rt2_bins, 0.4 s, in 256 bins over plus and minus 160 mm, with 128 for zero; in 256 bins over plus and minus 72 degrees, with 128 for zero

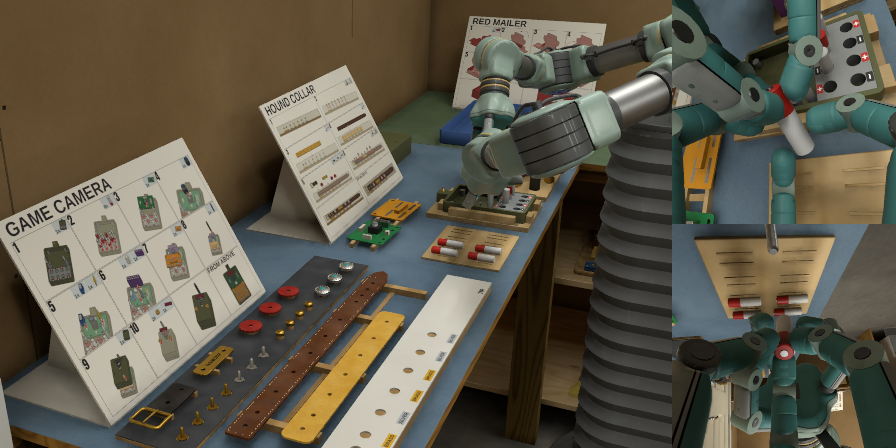R 422 87 137, -13 58 -80, -85 34 39, 8, tips 0 -12 146, 11 6 146, -10 6 146. L 427 102 109, 22 -83 -51, -97 -25 0, 30, tips 0 25 133, 19 -12 133, -19 -11 132. Base. Camera 70 1642 663, 37 -85 -38, -92 -40 0

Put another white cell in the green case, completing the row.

0 128 121 134 125 128 127 255 128 128 128 128 128 128 128 128 128 126 137 134 128 129 128 201 128 128 128 128 128 128 128 128 128 128 128 128
